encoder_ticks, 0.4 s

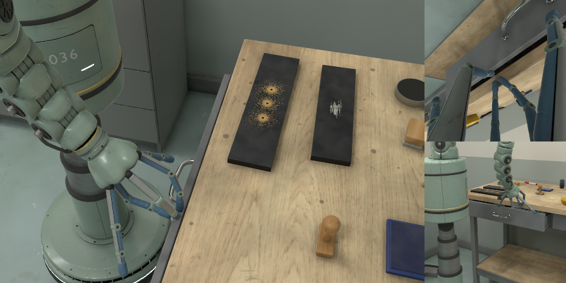R joints 19 24 6 31 -57 -14 -23, 483 41 -13, 46 45 -77, 55 53 64, 14, tips 0 -13 191, 135 -44 169, 8 11 192, -8 11 192, -136 -44 168. Torso joints 325. Camera 987 -172 776, -58 35 -74, 52 86 0
2268,2324,2113,2396,1400,1884,1790,14,0,-13,191,135,-44,169,8,11,192,-8,11,192,-136,-44,168,325

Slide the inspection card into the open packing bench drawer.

2358,2296,2101,2419,1358,1889,1766,15,0,-13,191,138,-45,166,8,11,192,-9,12,191,-138,-45,165,325
